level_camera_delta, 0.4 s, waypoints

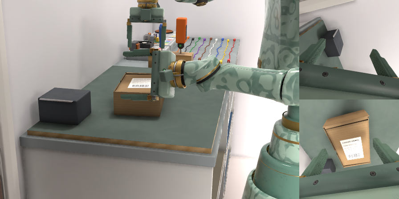R -10 284 1453, -3 98 -20, 99 1 -11, 100. L -55 291 1081, -94 12 33, 4 -90 43, 100. Base. Camera 478, 0 31 95, 100 -1 0

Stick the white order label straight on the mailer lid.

R508483561495500500500 L500500500500499500500 B500500500
